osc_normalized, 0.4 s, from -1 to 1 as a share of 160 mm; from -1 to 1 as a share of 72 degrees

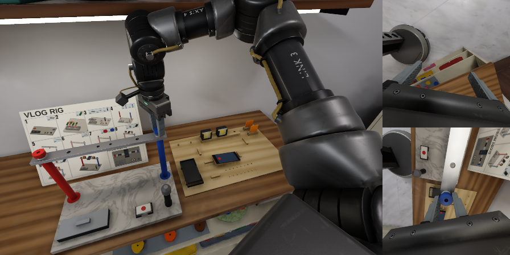R 530 -242 264, 0 0 -100, 100 4 0, 29. L 354 411 235, 0 0 -100, 89 46 0, 110. Base. Head -38 38. Camera 117 -53 620, 62 -49 -62, -62 -78 0

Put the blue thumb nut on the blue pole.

[0.002, -0.002, 0.003, -0.001, 0.001, -0.611, 0.57, 0.000, 0.000, 0.000, 0.000, 0.000, 0.000, -1.00, 0.000, 0.000, 0.000, 0.000, 0.000]
